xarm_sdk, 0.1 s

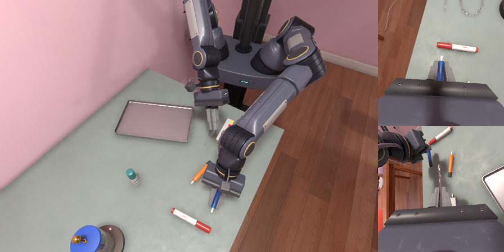R 566 14 136, 56 36 -74, -12 -85 -51, 6. L 784 93 57, 50 -2 -87, -4 -100 1, 14. Camera 954 82 682, -53 -22 -82, -37 93 -1
right.set_servo_cartesian([565.5, 14.1, 135.8, -145.6, -25.7, -24.9])
right.set_gripper_position(43)
left.set_servo_cartesian([784.2, 93.5, 57.4, 179.5, -30.1, -1.8])
left.set_gripper_position(112)

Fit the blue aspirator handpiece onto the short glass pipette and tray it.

right.set_servo_cartesian([557.2, 10.3, 131.1, -143.3, -24.9, -26.4])
right.set_gripper_position(1)
left.set_servo_cartesian([769.4, 66.2, 83.5, 178.8, -29.8, -3.4])
left.set_gripper_position(0)
